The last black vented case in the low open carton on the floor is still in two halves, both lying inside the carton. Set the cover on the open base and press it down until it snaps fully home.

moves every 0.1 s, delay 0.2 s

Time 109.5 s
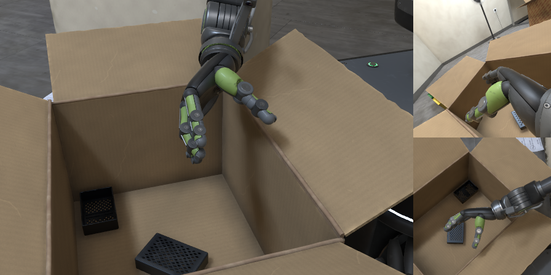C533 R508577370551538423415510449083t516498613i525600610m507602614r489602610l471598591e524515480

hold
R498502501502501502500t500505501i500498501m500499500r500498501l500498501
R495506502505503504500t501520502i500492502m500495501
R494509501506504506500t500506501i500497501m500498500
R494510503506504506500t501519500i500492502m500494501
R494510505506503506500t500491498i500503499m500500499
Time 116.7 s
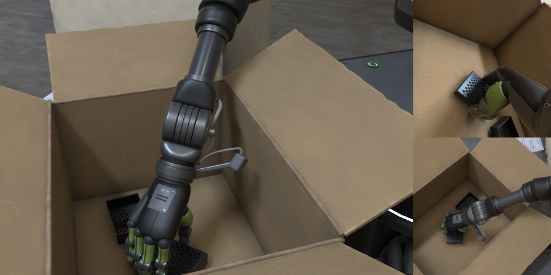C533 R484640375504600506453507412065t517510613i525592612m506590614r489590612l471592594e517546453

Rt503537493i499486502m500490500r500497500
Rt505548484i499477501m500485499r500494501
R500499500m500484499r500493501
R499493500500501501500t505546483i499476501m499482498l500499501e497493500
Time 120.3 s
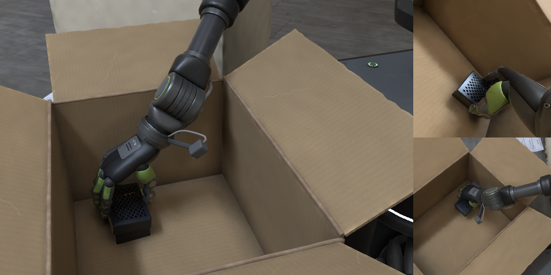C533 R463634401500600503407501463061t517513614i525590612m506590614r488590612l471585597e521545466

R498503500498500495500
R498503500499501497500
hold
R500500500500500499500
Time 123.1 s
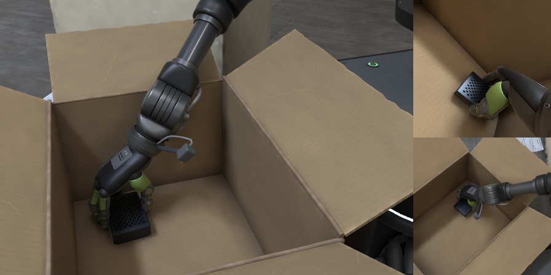C533 R462639400508600500407507463061t516512613i524588613m506589614r488589611l471585596e520546462

R500490500
hold
R500497500
hold
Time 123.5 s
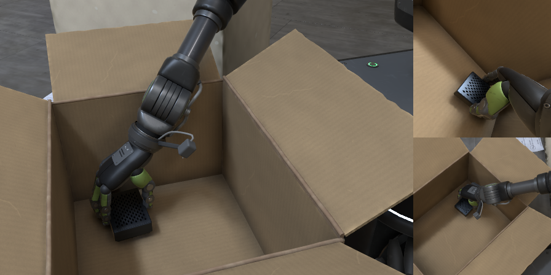C533 R463637401508600500407508463061t516512613i524588613m506589614r488589611l471585596e520545464

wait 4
R499499499
hold
hold
hold
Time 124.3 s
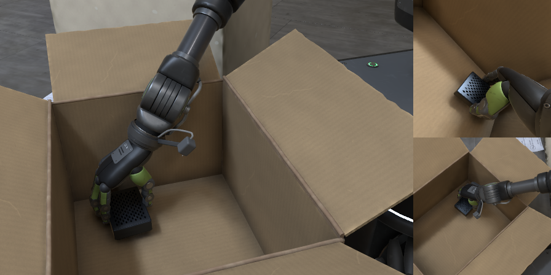C533 R463636401508600501407508463061t516512613i524588613m506589614r488589611l471585596e520545463

R500503500
R500508500
R501508500
R501504500
hold
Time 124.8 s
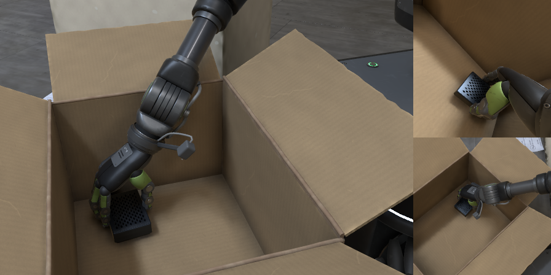C533 R463639400508600500407508463061t516512613i524588613m506589614r488589611l471585596e520546462

hold
Rt502526496i500489501m500492500r500496500
Rt500499500i500499500m500499500r500499500
Ri500501500m500501500r500501500l500501500
Rt500499500i500501500m500502500r500502500l500502499
Rt500500499i500502500m500503500r500503500l500503499
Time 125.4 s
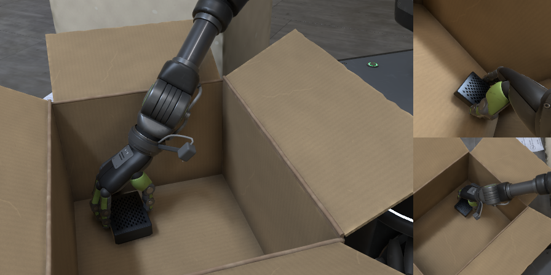C533 R463639401508600500407508463064t516509613i525589613m506589614r488589611l471585596e520546462

R500500500t500499500i500502500m500503500r500503500l500503499
Rt500491500i500507498m500508500r500508500l500506497
Rt501490500i500509497r500505501l500507497
Rt501495500i500510497m500503500
Rt500501500i500505498
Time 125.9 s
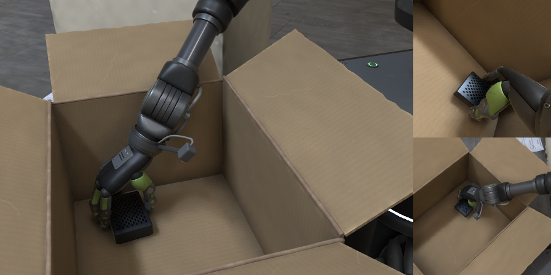C533 R463639401508600500407508463075t516504613i525594612m506596614r488597611l472589595e520546462

R500496500r501500500e501503502
R500491500i500499500r500502499
R500483499i500498501
R501472496500500501500i500497501r500502499
